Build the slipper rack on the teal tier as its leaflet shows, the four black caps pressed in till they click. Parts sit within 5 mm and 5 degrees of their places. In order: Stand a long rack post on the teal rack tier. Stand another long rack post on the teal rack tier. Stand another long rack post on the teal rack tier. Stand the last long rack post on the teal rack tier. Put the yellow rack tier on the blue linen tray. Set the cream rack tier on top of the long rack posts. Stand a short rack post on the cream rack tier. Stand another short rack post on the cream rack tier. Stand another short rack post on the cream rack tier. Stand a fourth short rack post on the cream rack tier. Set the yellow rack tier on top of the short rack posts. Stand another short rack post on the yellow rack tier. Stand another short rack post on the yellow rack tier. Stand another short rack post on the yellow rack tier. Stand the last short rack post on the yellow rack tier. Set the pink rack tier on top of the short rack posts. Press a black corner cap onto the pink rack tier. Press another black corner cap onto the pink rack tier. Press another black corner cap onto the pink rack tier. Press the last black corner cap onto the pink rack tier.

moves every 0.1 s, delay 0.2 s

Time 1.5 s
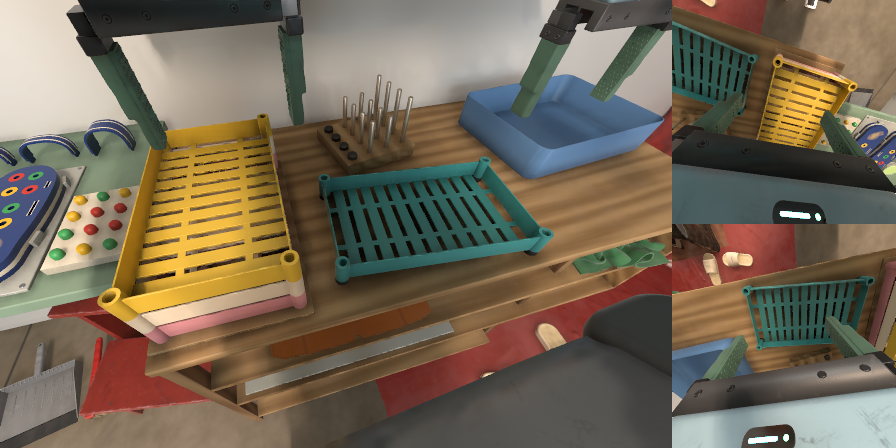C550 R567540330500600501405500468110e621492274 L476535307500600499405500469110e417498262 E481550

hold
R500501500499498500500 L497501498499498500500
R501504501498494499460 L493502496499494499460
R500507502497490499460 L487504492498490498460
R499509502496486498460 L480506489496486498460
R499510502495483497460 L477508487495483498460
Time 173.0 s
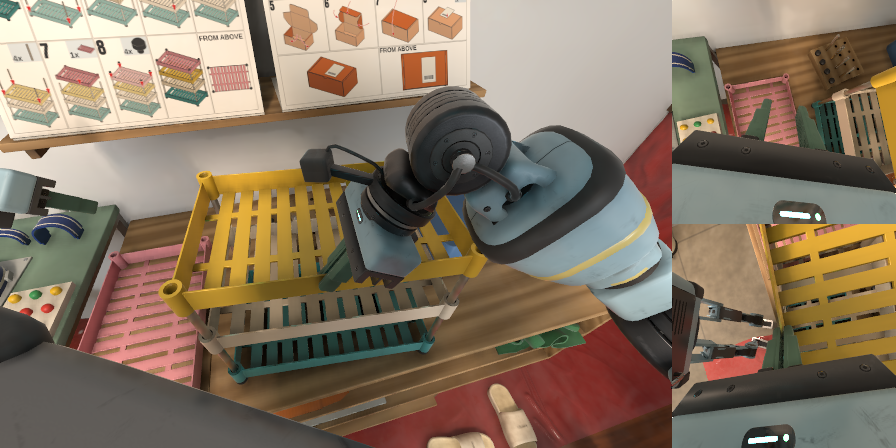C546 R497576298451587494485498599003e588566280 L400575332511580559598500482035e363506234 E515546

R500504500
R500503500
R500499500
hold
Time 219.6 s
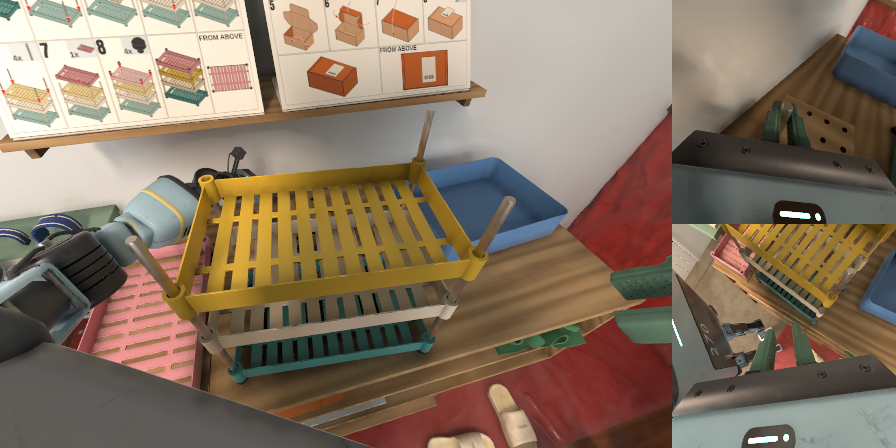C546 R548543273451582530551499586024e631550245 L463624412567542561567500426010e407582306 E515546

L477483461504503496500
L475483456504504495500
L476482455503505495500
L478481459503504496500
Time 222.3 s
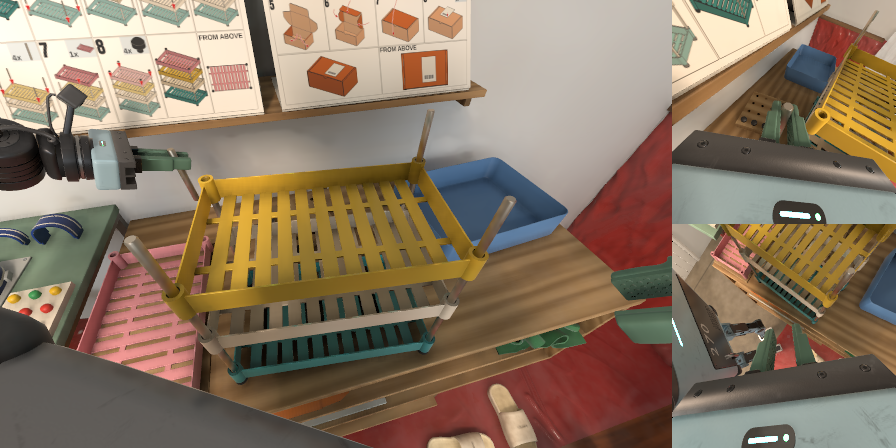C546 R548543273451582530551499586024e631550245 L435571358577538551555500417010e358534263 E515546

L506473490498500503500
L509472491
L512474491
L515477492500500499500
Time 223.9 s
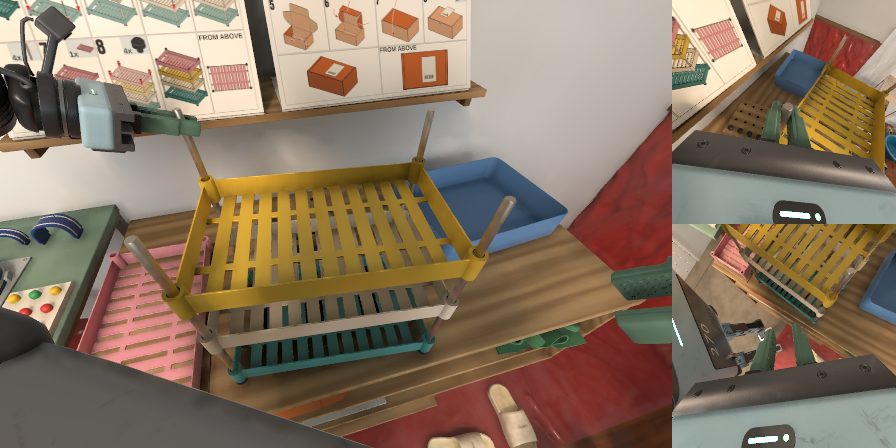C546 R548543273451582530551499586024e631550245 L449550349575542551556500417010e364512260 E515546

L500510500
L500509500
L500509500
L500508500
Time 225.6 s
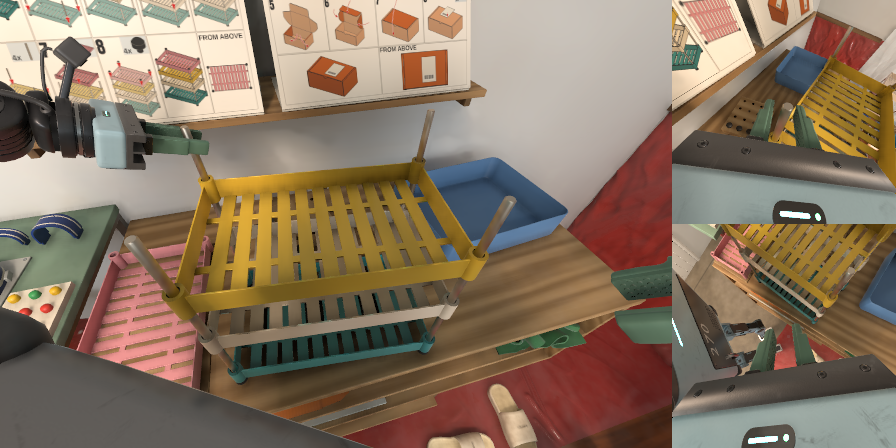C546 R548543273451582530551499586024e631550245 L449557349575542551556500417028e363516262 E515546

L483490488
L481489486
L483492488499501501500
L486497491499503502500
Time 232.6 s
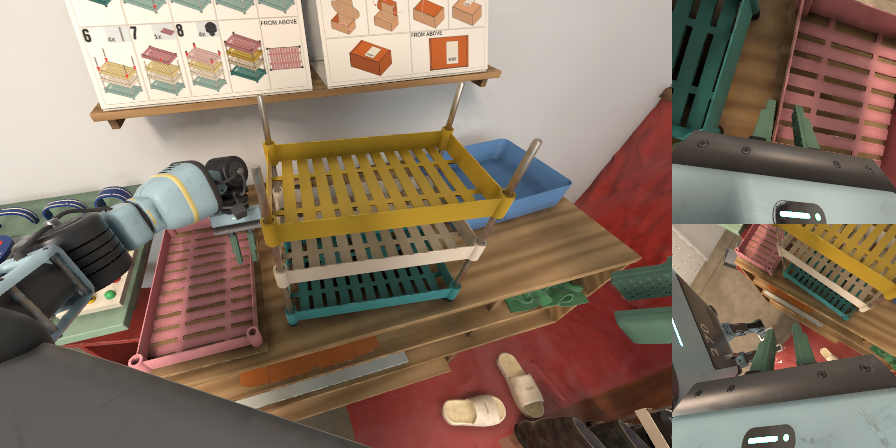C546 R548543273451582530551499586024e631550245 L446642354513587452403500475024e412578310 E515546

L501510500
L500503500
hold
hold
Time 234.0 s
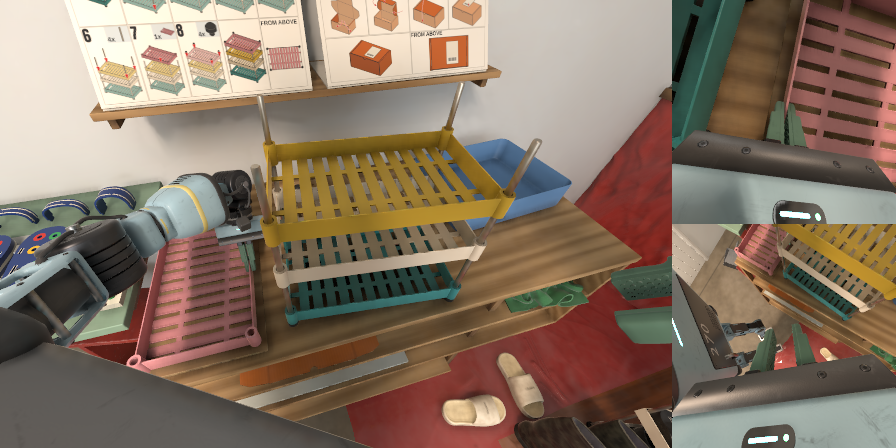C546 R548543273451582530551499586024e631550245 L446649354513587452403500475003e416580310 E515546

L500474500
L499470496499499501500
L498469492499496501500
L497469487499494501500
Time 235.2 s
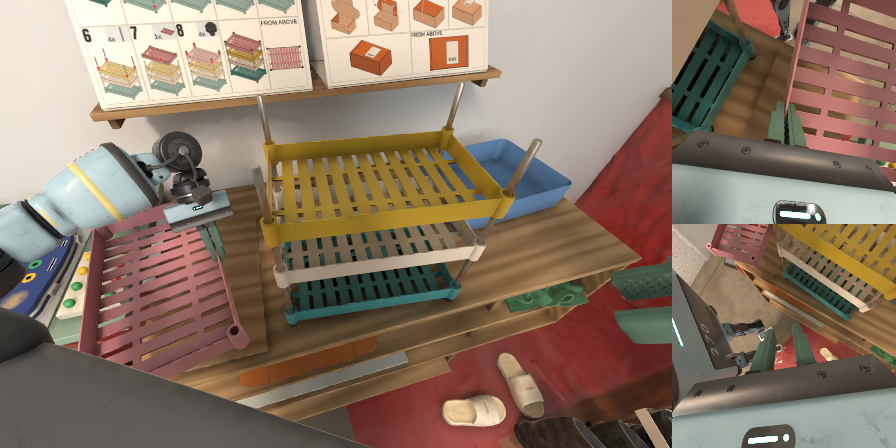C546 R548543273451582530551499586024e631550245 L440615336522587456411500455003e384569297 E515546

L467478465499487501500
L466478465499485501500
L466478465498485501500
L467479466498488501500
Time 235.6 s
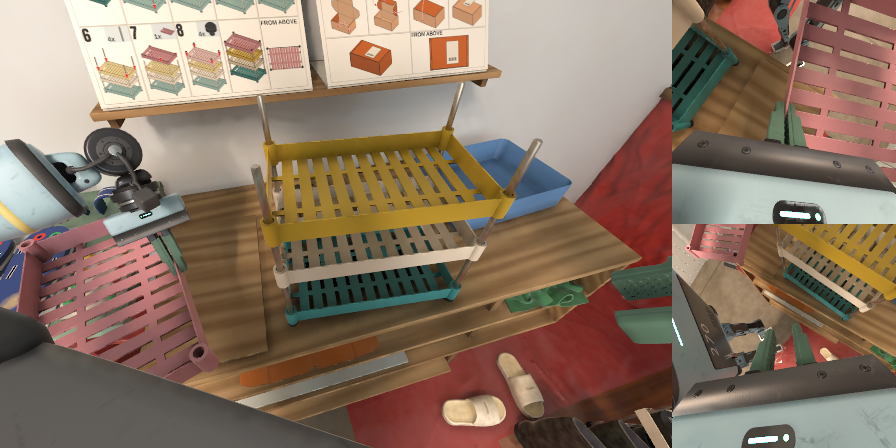C546 R548543273451582530551499586024e631550245 L428606321529587460418501443003e367559281 E515546

L469481469499491501500
L475486475499495500500e492469464
L483491483
L491496492499500501500
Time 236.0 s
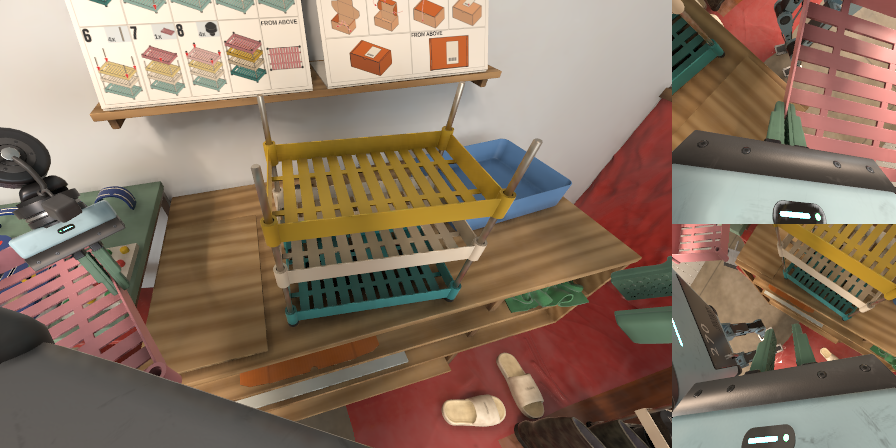C546 R548543273451582530551499586024e631550245 L414597307536587465430501429003e357538260 E515546

hold
hold
L500499500
L500499500499500501500 B501500499
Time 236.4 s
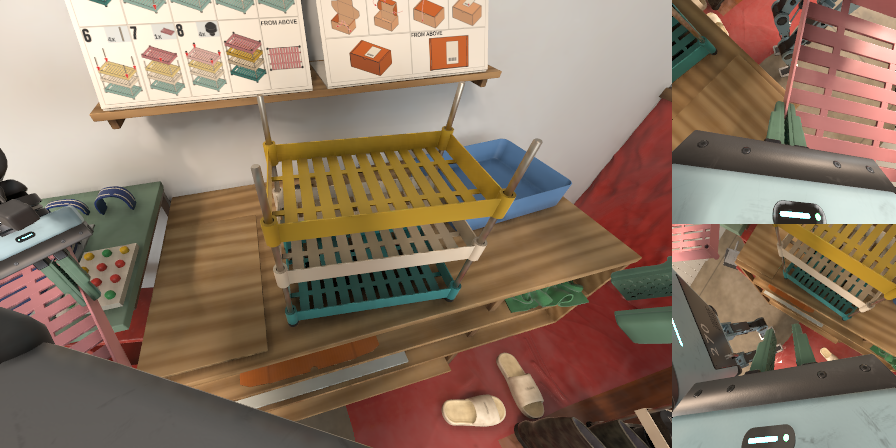C546 R548543273451582530551499586024e631550245 L409595302537587466431501428003e356534253 E515546

B507501490
B518502473
L500500502 B529503456
L501501504498500501500 B537503444
B541503439
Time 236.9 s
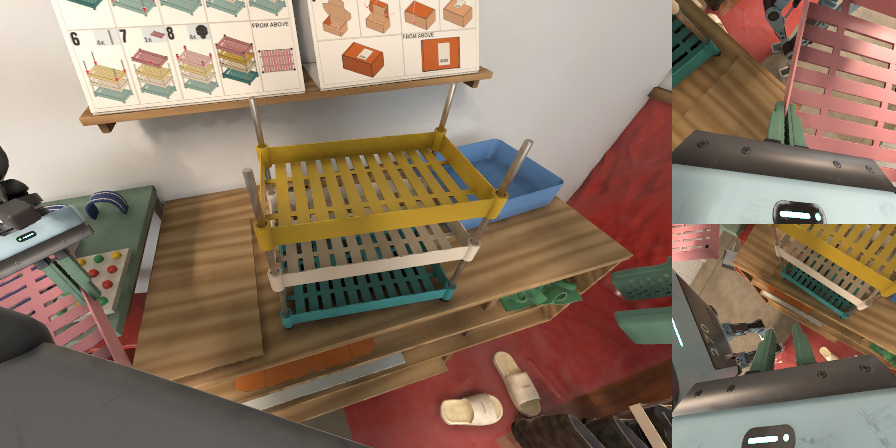C546 R548542273451582530551499586024e632550246 L410595303536587466431501428003e357534258 E515546

B539503442
L500498498 B531503452
B520502468
B508501486
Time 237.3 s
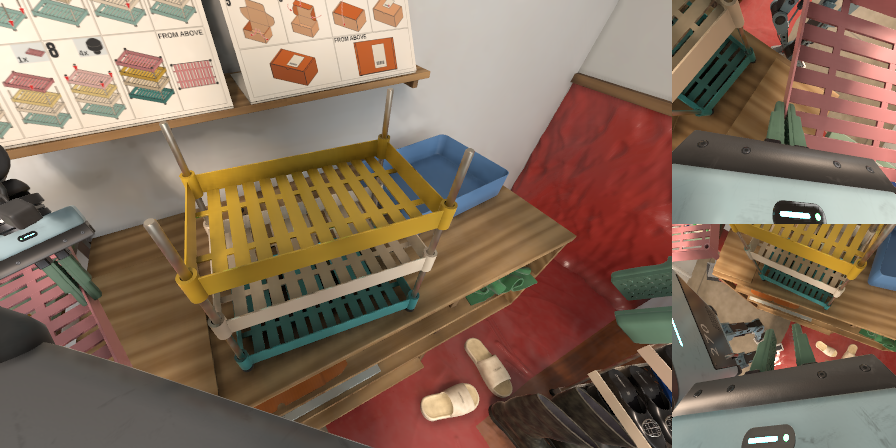C546 R548543272451582530551499586024e631550244 L410595302536586465431500428003e356534253 E515546

hold
hold
hold
hold
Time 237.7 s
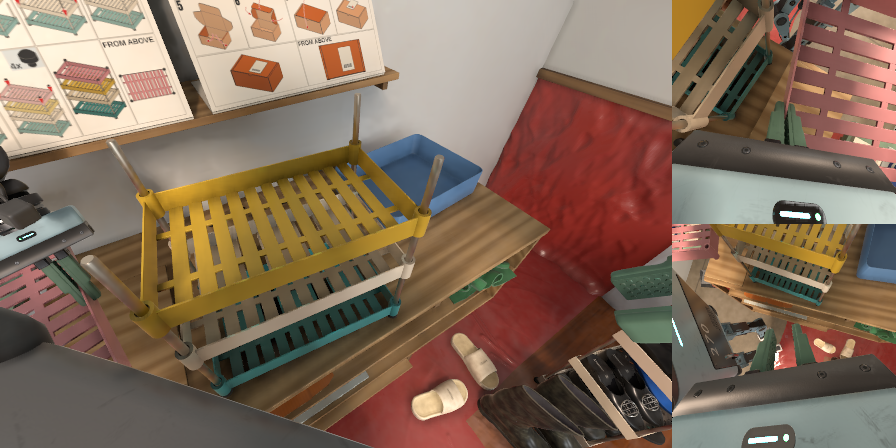C546 R548543273451582530551500586024e631550245 L409595302536586465431500428003e356534253 E515546

hold
hold
hold
E502499
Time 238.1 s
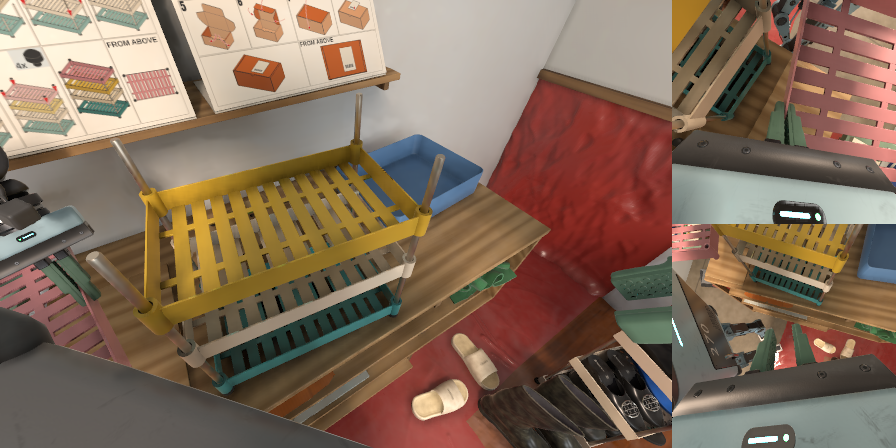C546 R548543272451582530551499586024e631550245 L409595302536586465431500428003e356534253 E515546

E516487
E536470
E550459
E544463
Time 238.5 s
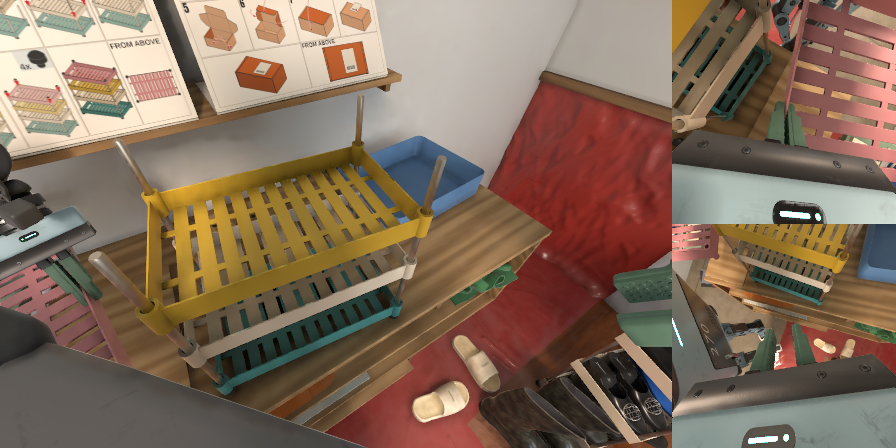C545 R549543272451582531553499585024e632550243 L411595303536586465430500429003e356534256 E516545

hold
hold
hold
hold
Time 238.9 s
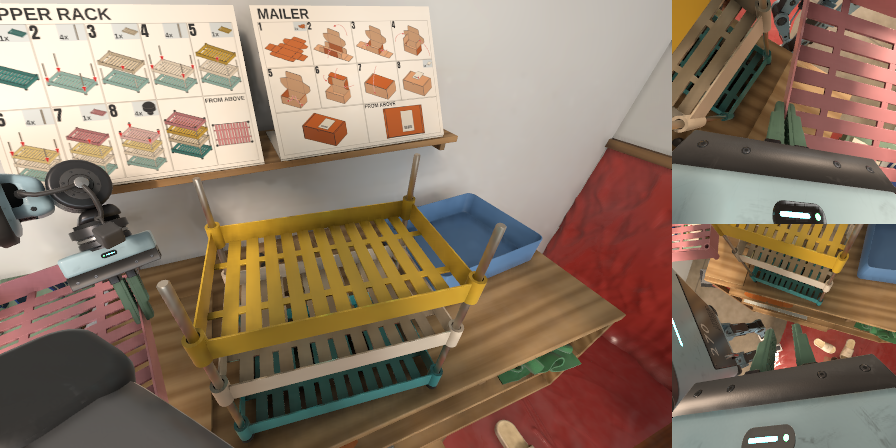C536 R556546261458582539567499574024e632553218 L425598317529586459418500443003e363537280 E526537

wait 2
L498499500
L491495502499496501500
L480491504499492501500
L468485506500488501500
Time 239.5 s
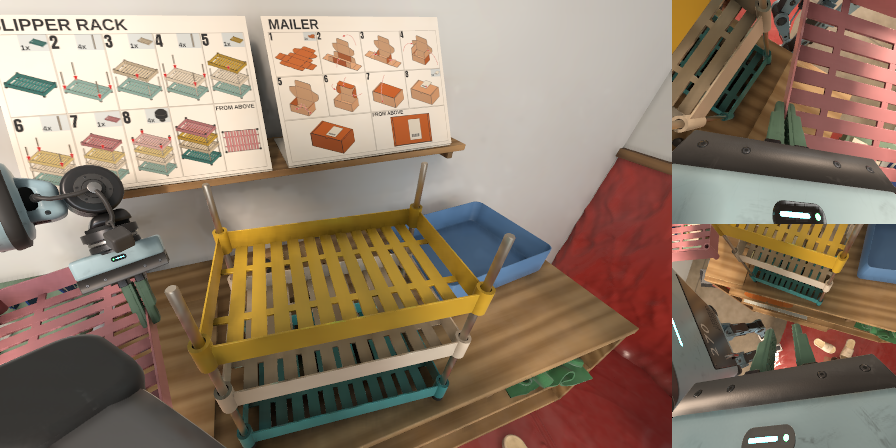C536 R556546260458582540568499573024e632554216 L426598318528586458417500444003e364537281 E527536

L459481508500485501500
L458479510500484501500
L462480510499484501500
L467481510499486501500
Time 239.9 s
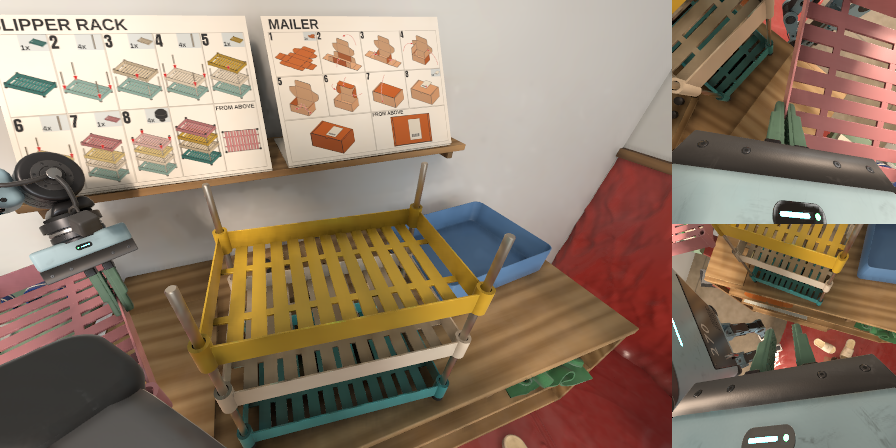C536 R556546260458582540568499573024e632554216 L414593321535586464428500430003e362530272 E527536

L469482510499487501500
L471482510499487501500
L472481511500486501500
L473479513500486501500
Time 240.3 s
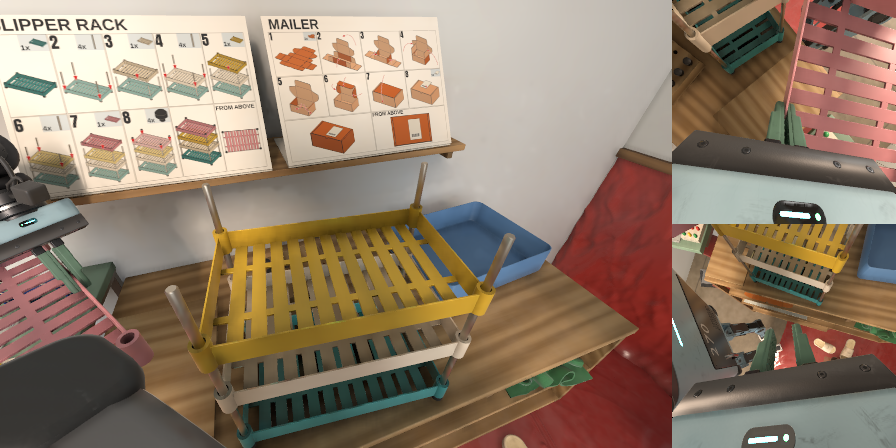C536 R556546260458582540568499573024e632554216 L399585325542586472445500416003e362526266 E527536

L474477515499486501500
L477475517499486501500
L480473518499485501500
L485472519499485500500
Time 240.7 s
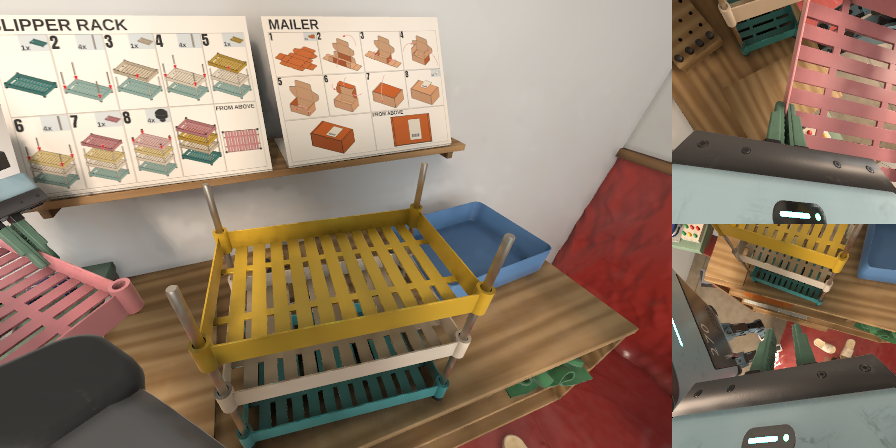C536 R556546260458582540568499573024e632554216 L387576331547587482464500407003e362524264 E527536

L491473520500486500500
L497473521500487500500
L503472522500487500500
L511471524499487500500
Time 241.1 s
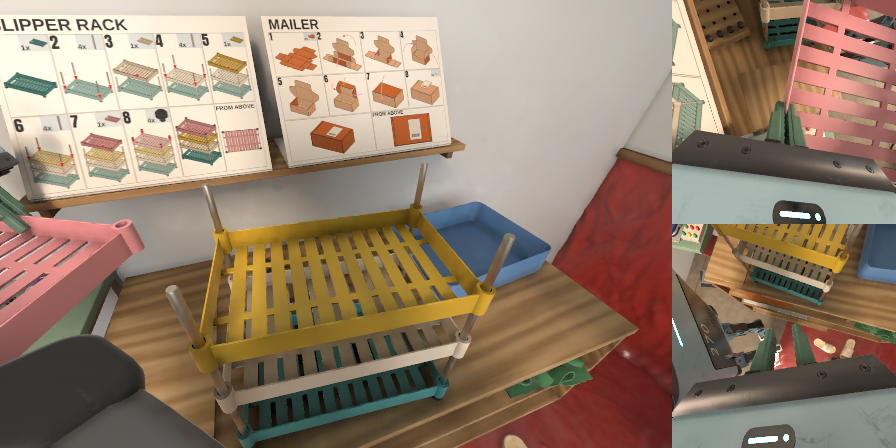C536 R556546260458582540568499573024e632554216 L381564339549587493486500401003e363523267 E527536

L518472524499486500500
L525475523500486500500
L531478520500486500500
L534484516500488500500
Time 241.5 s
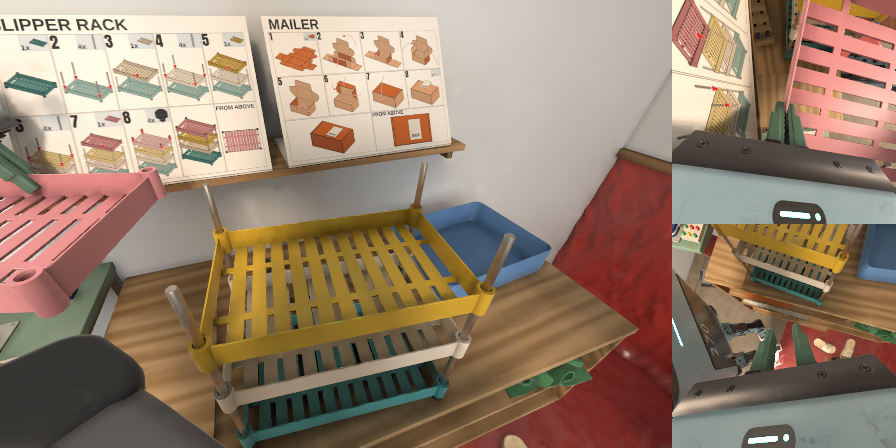C536 R556546260458582540568499573024e632553216 L385552349549587503506499400003e365521273 E527536

L534489513500489499500
L535492510499490499500
L537494508499491499500
L539496507500493499500
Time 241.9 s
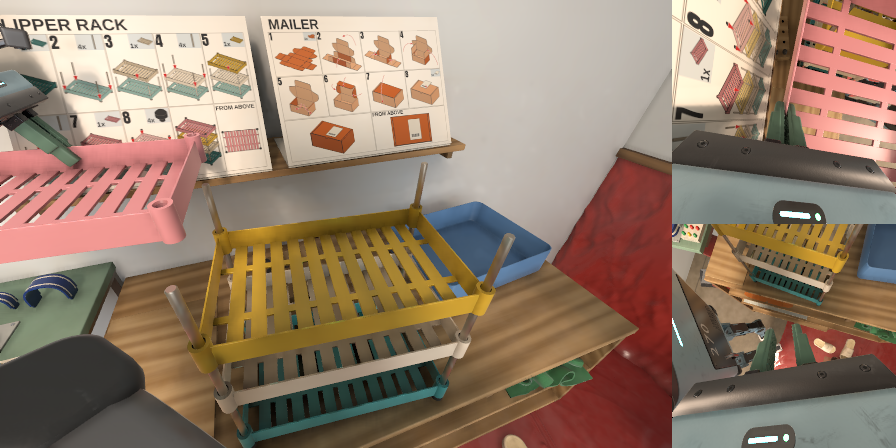C536 R556546260458582540568499573024e632553216 L399545357547587513526501403003e368516276 E527536

L541497505500493499500
L542497504499494499500
L542498503499495500500
L542499502499496500500
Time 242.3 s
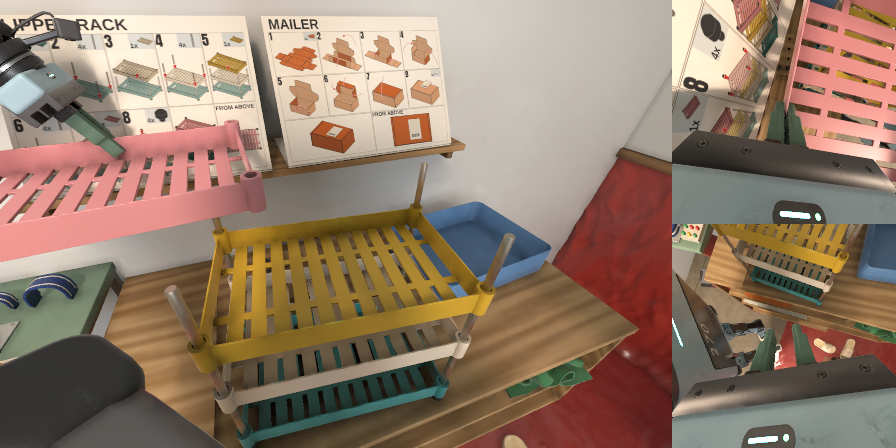C536 R556546260458582540568499573024e632553216 L415543361545587520539501408003e371511277 E527536

L542499501499498499500
L541499501499499499500
L541499500
L541498500499501499500
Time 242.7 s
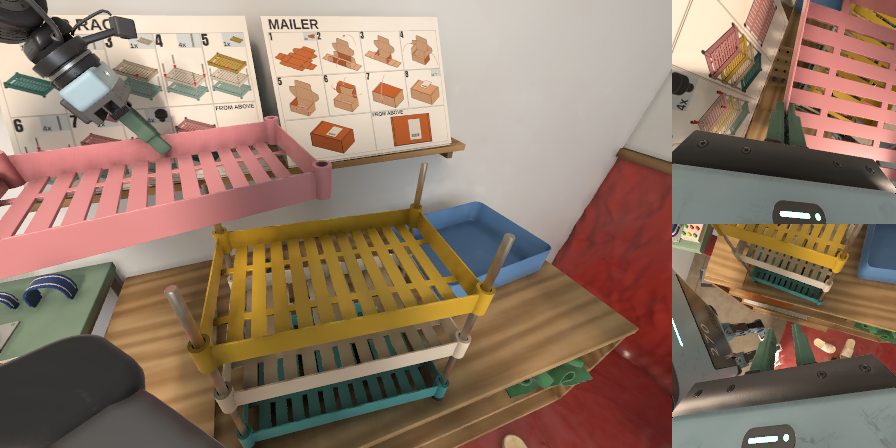C536 R556546260458582540568499573024e632553216 L433543362543587522545501411003e376505281 E527536

L542498499499502499500
L543497499500504499500
L544497499500505499500
L546497499499505499500
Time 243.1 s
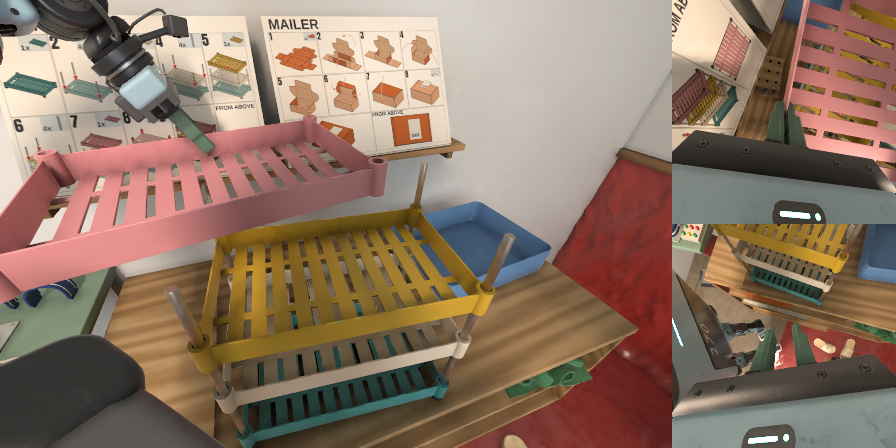C536 R556546260458582540568499573024e632553216 L451543362543587522545500411003e385498286 E527536

L547496498499506499500
L547496498499507500500
L547497498499508500500e524500522
L547499498499509499500e520509526
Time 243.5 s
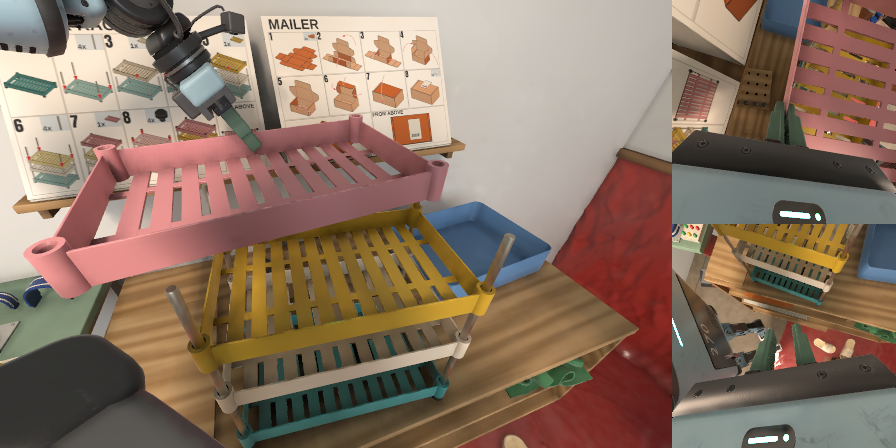C536 R556546260458582540568499573024e632553216 L471542362545587519538500408003e396492292 E527536

L544501498499509499500e519511525
L534505498499507499500e515511520
L522505498499505499500e509507511
L510505498
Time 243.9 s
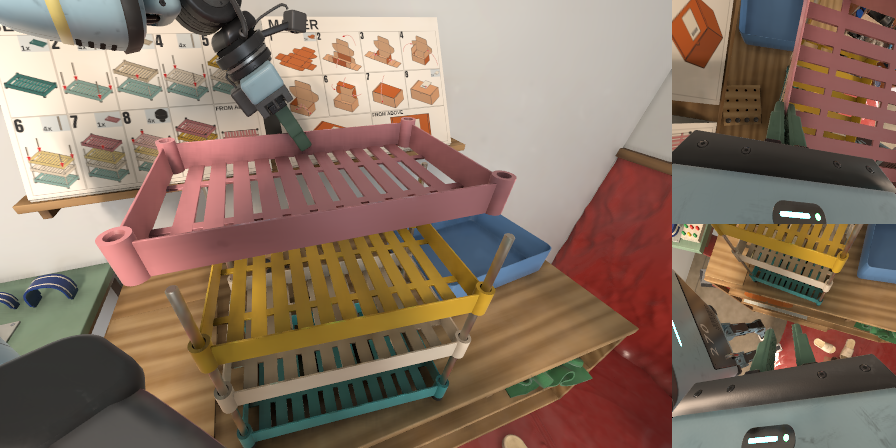C536 R556546260458582540568499573024e632554216 L491542361547588513526500403003e407494303 E527536

hold
L499499500499500499500
L499499500
L500499500499500499500
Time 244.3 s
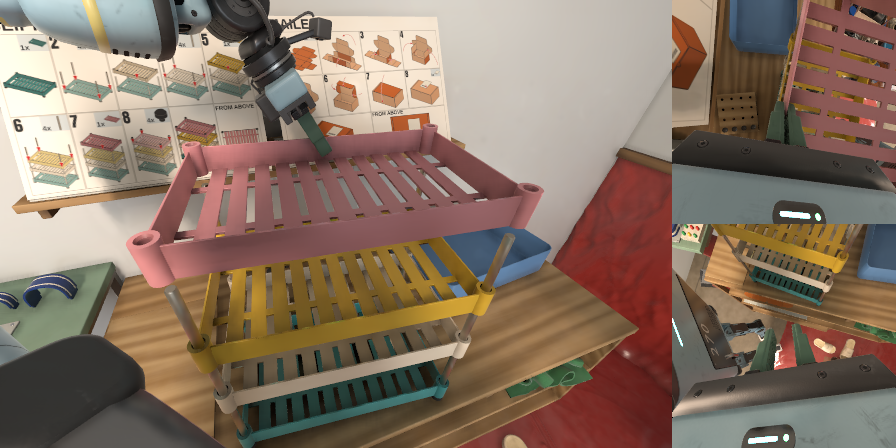C536 R556546260458582540568499573024e632553216 L497544360548587511521500402003e411495306 E527536

hold
hold
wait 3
L500501499
L501504499
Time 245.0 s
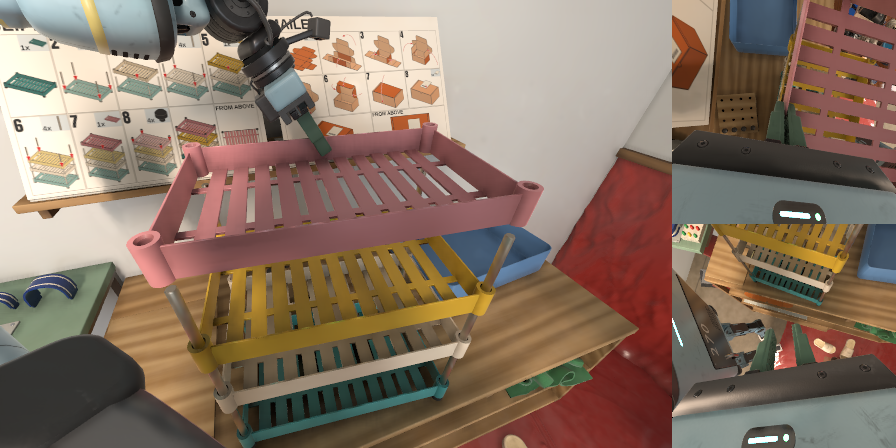C536 R556546260458582540568499573024e632554216 L497544360548587511521500402003e410496306 E527536

L501505499498500500500
L500505499
L501504499
L501505499498501500500
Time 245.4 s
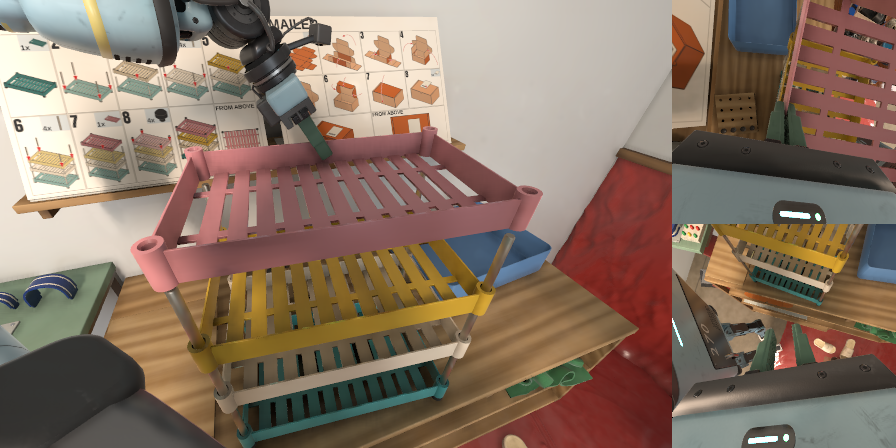C536 R556546260458582540568499573024e632554216 L497546360548587510521499402003e410496306 E527536

L500505499
L500504500499500500500
L500504500
L500504499
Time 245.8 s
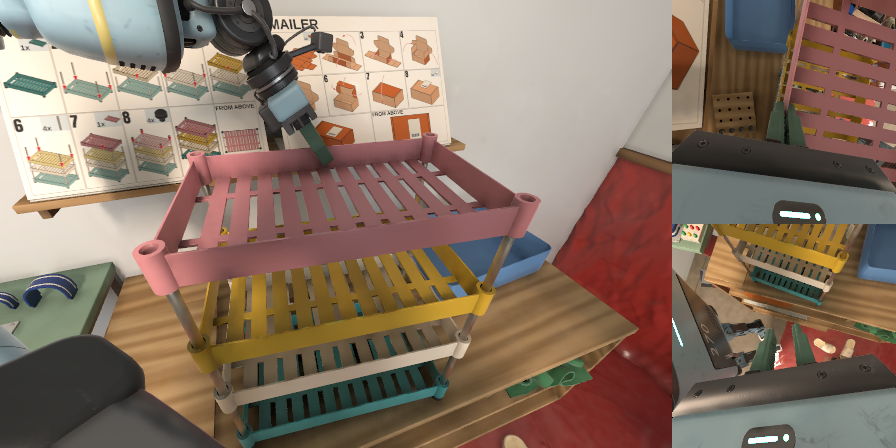C536 R556546260458582540568499573024e632553216 L498548360548587509521499402003e411497307 E527536

L500505499
L500505500
L500505500
L500504499
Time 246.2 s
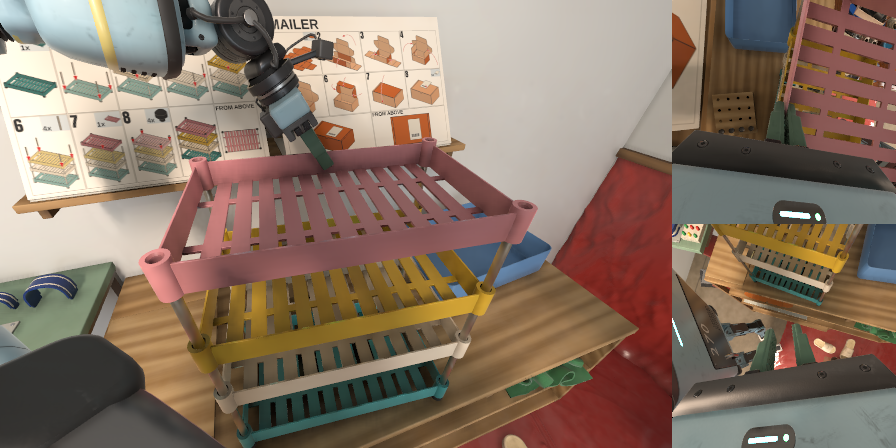C536 R556546260458582540568499573024e632554216 L498550360548587509521499402003e411497307 E527536

L500504499
L499504499
L499504500
L500504500
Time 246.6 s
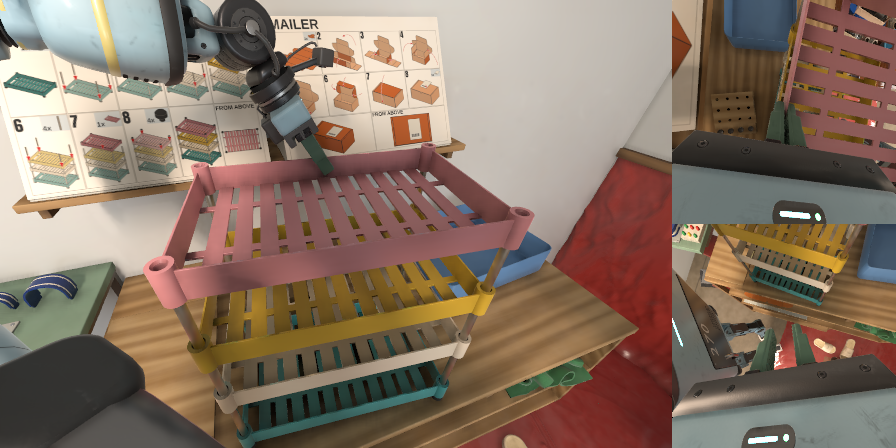C536 R556546260458582540568499573024e632554216 L498552360548587509521499402003e411497308 E527536

L500504499
L500504499
hold
L500499500
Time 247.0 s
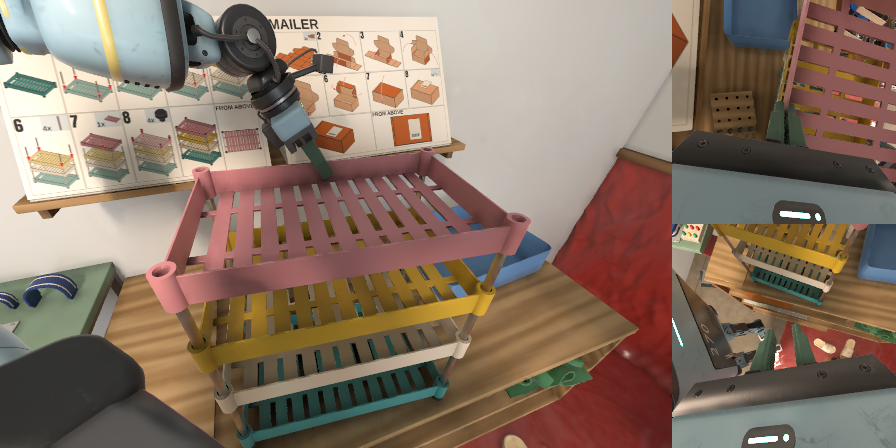C536 R556546260458582540568499573024e632553216 L498554360548587509521499402003e411498308 E527536

hold
hold
hold
hold
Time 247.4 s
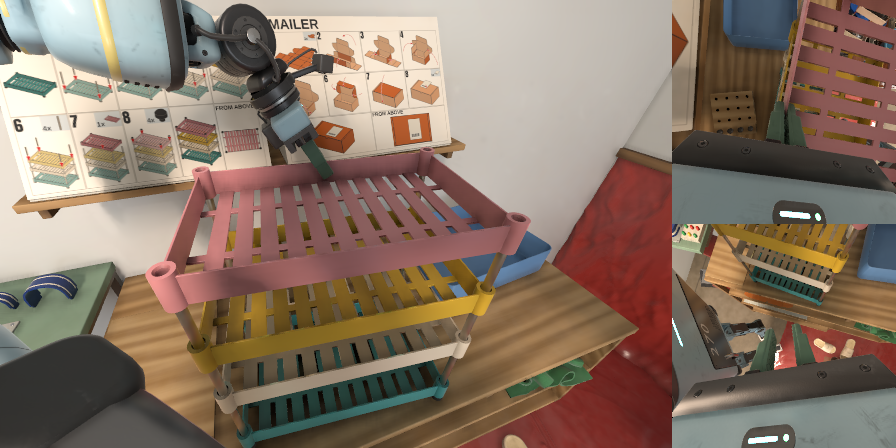C536 R556546260458582540568499573024e632554216 L498554360548587509521499402003e410498308 E527536

hold
L500500499500500500521
hold
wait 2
L500499501
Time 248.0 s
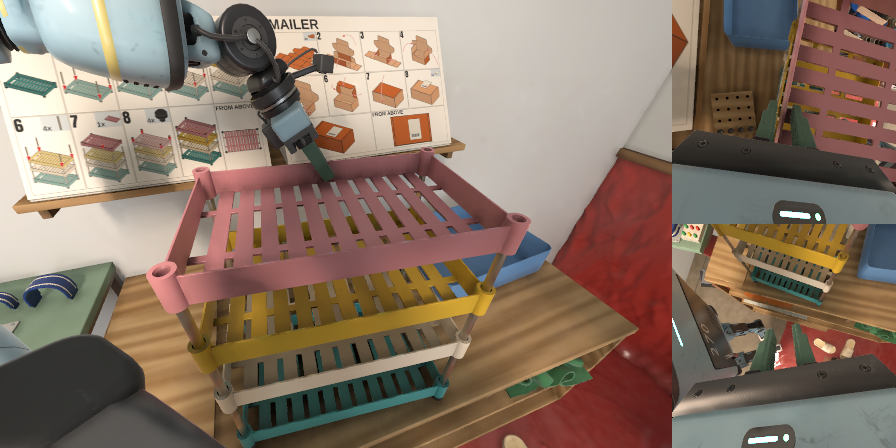C536 R556546260458582540568499573024e632554216 L498554360548587510521499402024e410498308 E527536

L500490500
L500480500501500500500
L500473500
L499473499500500500511e500497497
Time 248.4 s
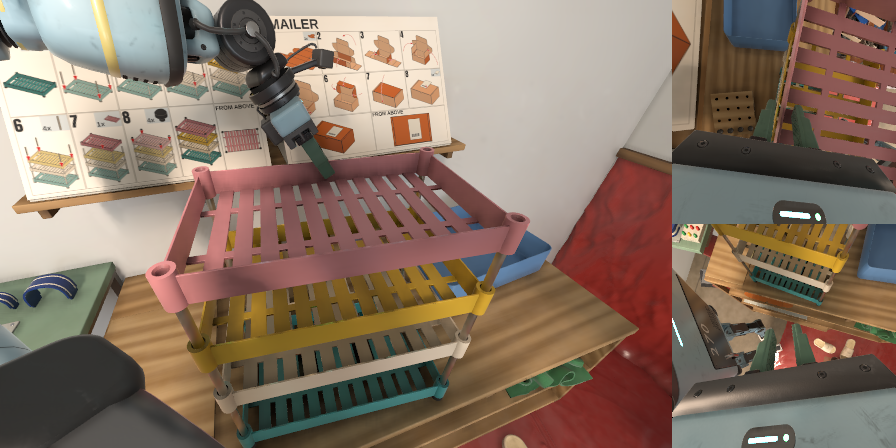C536 R556546260458582540568499573024e632554216 L498551360548587509521499402024e411497308 E527536

L493477499e494500497
L485483498500501500500
L471486494501501499500
L458490491501501498500
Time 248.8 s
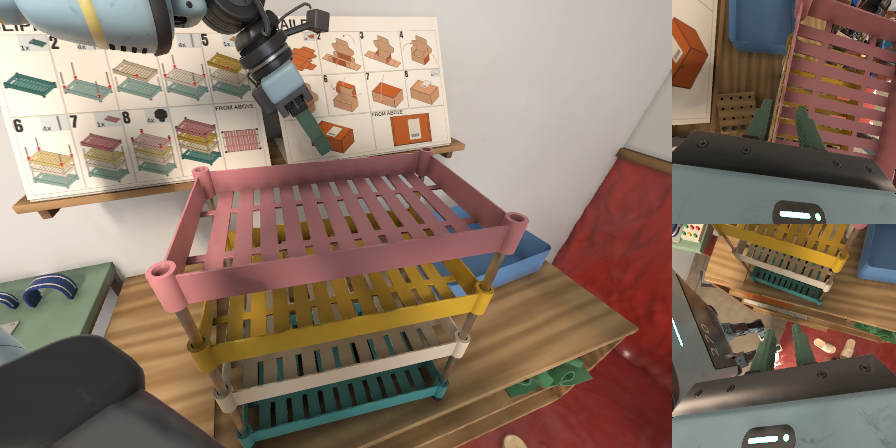C536 R556546260458582540568499573024e631554216 L496541360548587510521500402035e410496306 E527536

L451492489500502498500
L448496489500502498500
L447500489500502498500
L448503488500502498500
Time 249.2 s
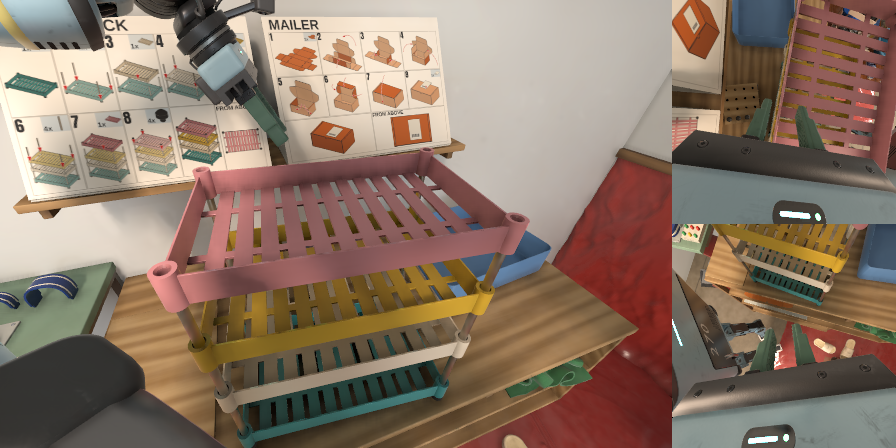C536 R556546260458582540568499573024e632554216 L478536356551586509518500402035e396500301 E527536

L449507489500502498500
L450512490
L457518491500501499500
L465523492
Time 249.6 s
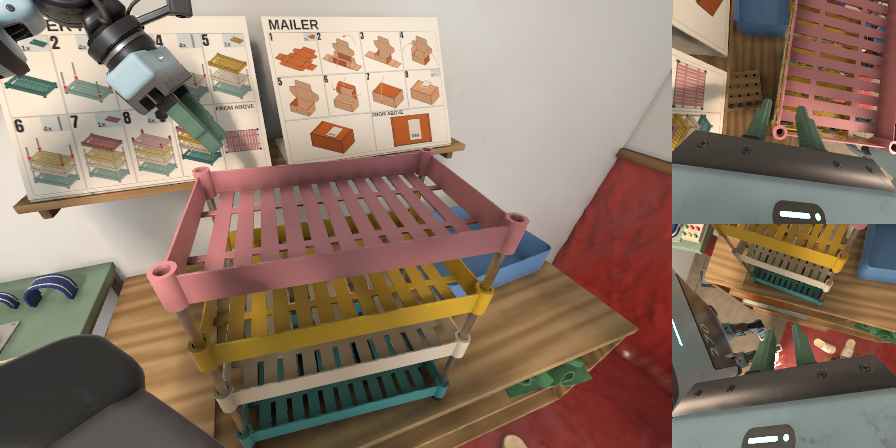C536 R556546260458582540568499573024e632554216 L458537352554584509516500401035e378515294 E527536

L473530494500500499500
L478536496
L483543497e505575506
L487549497499499499500e509570500
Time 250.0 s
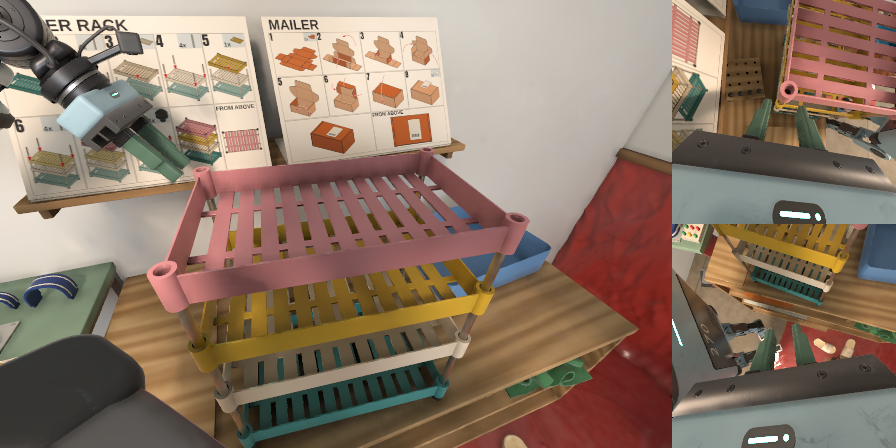C536 R556546260458582540568499573024e632554216 L441549348556582509515500401035e369541292 E527536

L492554498e510563492
L495555499500499499500e509554486
L497553500501500498500e503539478
L498555500500501498500e502533476
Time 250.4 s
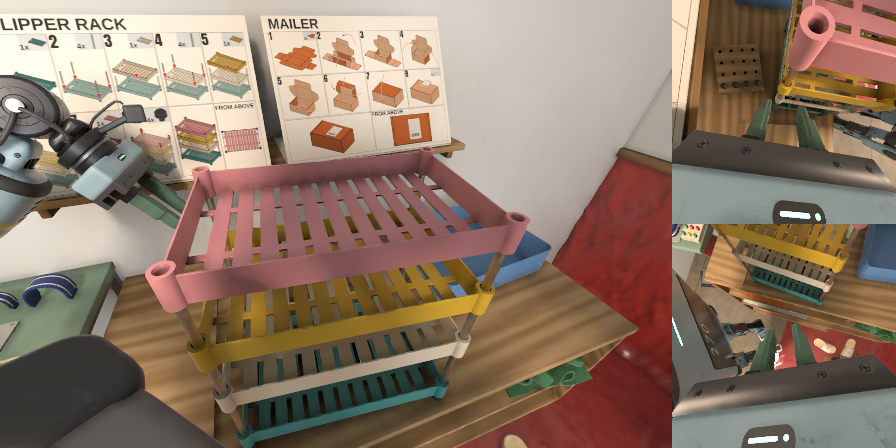C536 R556546260458582540568499573024e632554216 L436570347558581509516500401035e372572292 E527536

L499553501501501497500e506532478
L501553502500501496500
L502550504500502496500
L503546505501503497500
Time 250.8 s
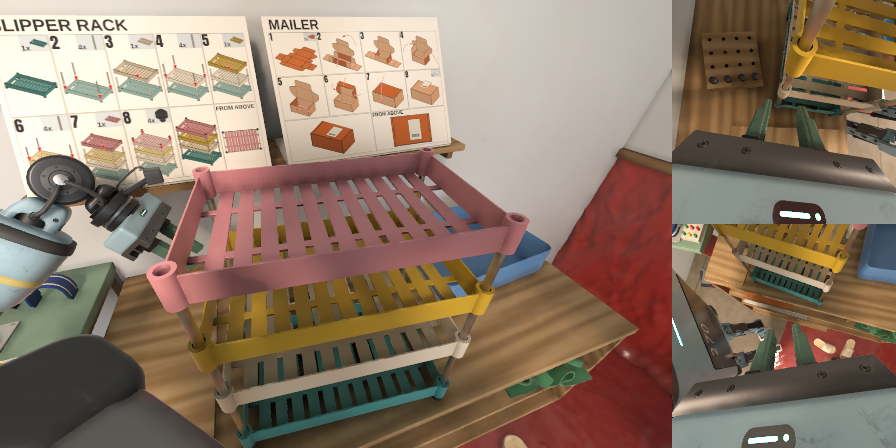C536 R556546260458582540568499573024e632554216 L436593348562578509515500401035e375588283 E527536

L505542508501505497500
L508540511500506497500
L512536515500507497500
L515533519501508498500e517508519
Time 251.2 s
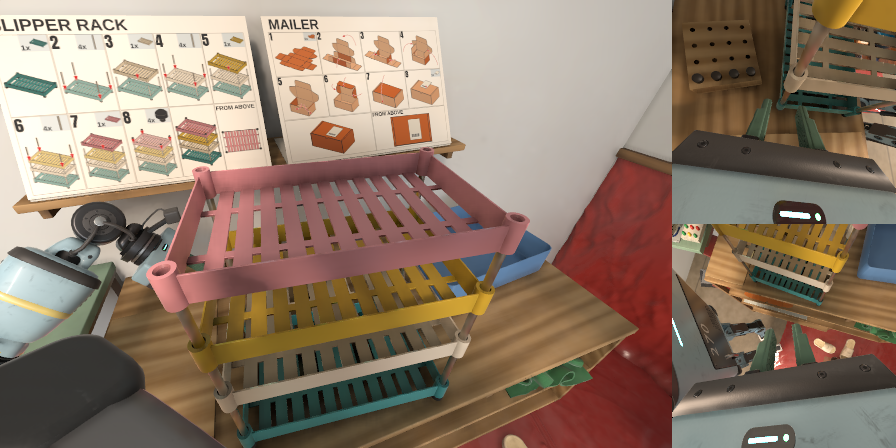C536 R556546260458582540568499573024e632554216 L438613351566575506509500400035e378597278 E527536

L517527524501510498500e522505528
L520522527500512499500e527502536
L523518530500513499500
L526517532500513500500
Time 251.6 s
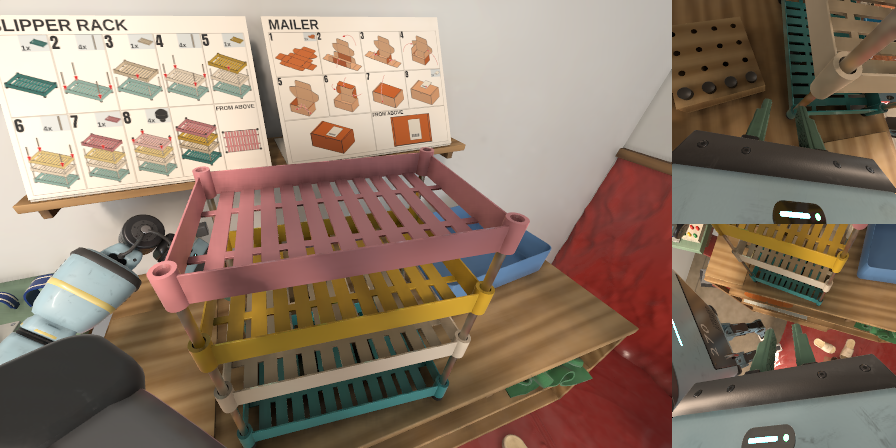C536 R556546260458582540568499573024e632554216 L444626360569572496495500400035e386600286 E527536

L527515533501513500500
L527514531501513501500
L522513522500509501500
L516511513500505501500
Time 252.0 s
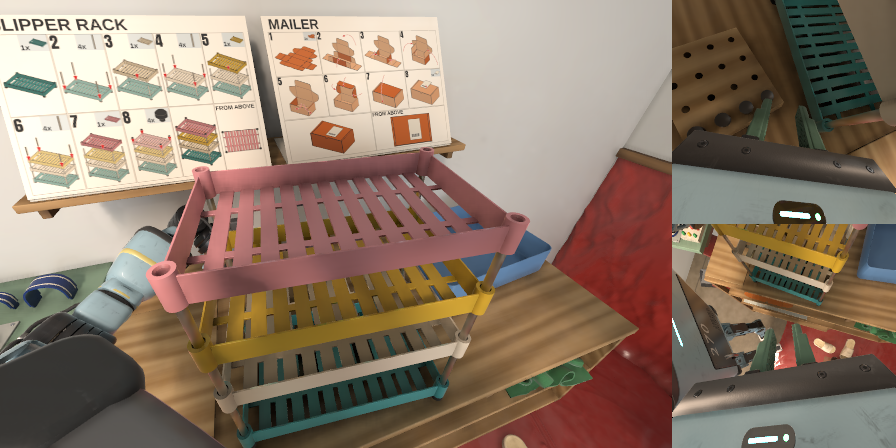C536 R556546260458582540568499573024e632553216 L455633373568571482475500403035e402598304 E527536

L508508505
L502502502501501500500
hold
L500500500
